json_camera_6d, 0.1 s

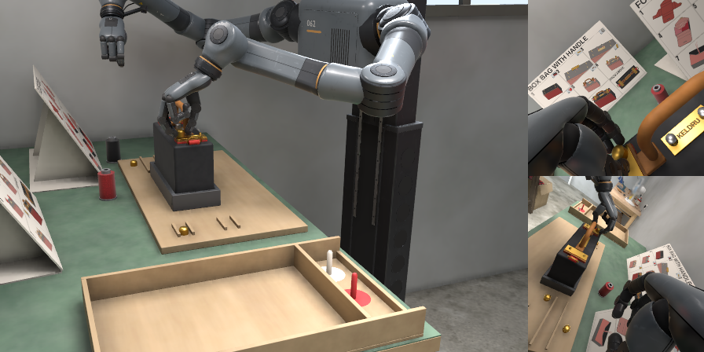R -404 -306 1623, -1 95 32, 12 32 -94, 9, tips 17 29 107, 25 64 109, 6 44 75, -13 40 67. L -186 -106 1314, 0 94 33, 95 -10 29, 17, tips 17 -32 122, 25 -65 124, 6 -65 124, -13 -41 60. Base. Camera 519, 1 -95 -32
{"right": {"position": [-0.404, -0.306, 1.623], "rotation": [0.993, -0.029, 0.112, 0.115, 0.324, -0.939], "gripper": 0.009, "thumb": [0.017, 0.029, 0.107], "index": [0.025, 0.064, 0.109], "middle": [0.006, 0.044, 0.075], "ring": [-0.013, 0.040, 0.067]}, "left": {"position": [-0.186, -0.106, 1.314], "rotation": [-0.308, -0.313, 0.898, 0.951, -0.102, 0.291], "gripper": 0.017, "thumb": [0.017, -0.032, 0.122], "index": [0.025, -0.065, 0.124], "middle": [0.006, -0.065, 0.124], "ring": [-0.013, -0.041, 0.060]}, "base": [0.000, 0.000, 0.000]}

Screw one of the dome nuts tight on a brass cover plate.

{"right": {"position": [-0.404, -0.307, 1.623], "rotation": [0.993, -0.029, 0.112, 0.115, 0.323, -0.939], "gripper": 0.009, "thumb": [0.017, 0.028, 0.108], "index": [0.025, 0.064, 0.109], "middle": [0.006, 0.044, 0.075], "ring": [-0.013, 0.040, 0.067]}, "left": {"position": [-0.187, -0.105, 1.316], "rotation": [-0.694, -0.235, 0.681, 0.720, -0.219, 0.659], "gripper": 0.010, "thumb": [0.018, -0.040, 0.120], "index": [0.025, -0.061, 0.123], "middle": [0.006, -0.061, 0.123], "ring": [-0.013, -0.041, 0.065]}, "base": [0.000, 0.000, 0.000]}
